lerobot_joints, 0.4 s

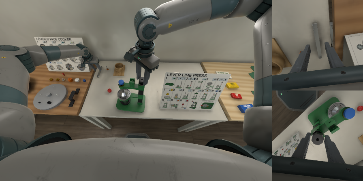R joints 110 19 -100 123 -76 77 -32, 438 -15 315, 0 0 -100, 74 67 0, 43. L joints 83 43 -111 69 -93 51 -151, 759 408 60, 26 -1 -97, 2 100 0, 45. Torso joints 771. Base. Camera 126 5 702, 53 2 -85, 4 -100 0
{"right_j1.pos": 110.2, "right_j2.pos": 18.6, "right_j3.pos": -100.4, "right_j4.pos": 122.7, "right_j5.pos": -75.7, "right_j6.pos": 76.9, "right_j7.pos": -31.6, "right_grip.pos": 34, "left_j1.pos": 83.4, "left_j2.pos": 43.3, "left_j3.pos": -110.9, "left_j4.pos": 69.0, "left_j5.pos": -93.2, "left_j6.pos": 51.0, "left_j7.pos": -151.1, "left_grip.pos": 35, "t1.pos": 771.1, "forward.pos": 0.0, "left.pos": 0.0, "turn_left.pos": 0.0}

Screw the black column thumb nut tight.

{"right_j1.pos": 105.8, "right_j2.pos": 19.1, "right_j3.pos": -95.6, "right_j4.pos": 122.8, "right_j5.pos": -77.7, "right_j6.pos": 81.9, "right_j7.pos": -88.8, "right_grip.pos": 34, "left_j1.pos": 83.3, "left_j2.pos": 43.3, "left_j3.pos": -110.9, "left_j4.pos": 69.0, "left_j5.pos": -93.1, "left_j6.pos": 51.0, "left_j7.pos": -151.2, "left_grip.pos": 35, "t1.pos": 771.5, "forward.pos": 0.0, "left.pos": 0.0, "turn_left.pos": 0.0}
